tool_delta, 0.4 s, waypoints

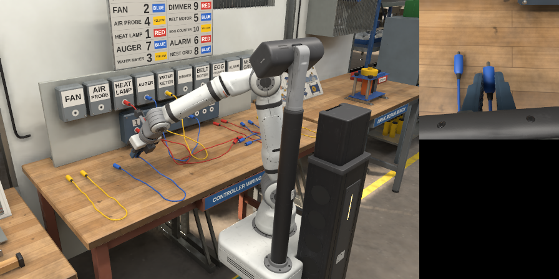R -275 602 1241, -48 76 43, 67 0 74, 15. Base. Camera 661, 0 40 92, 100 -1 0

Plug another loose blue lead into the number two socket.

R522522410495500504485 B500500500
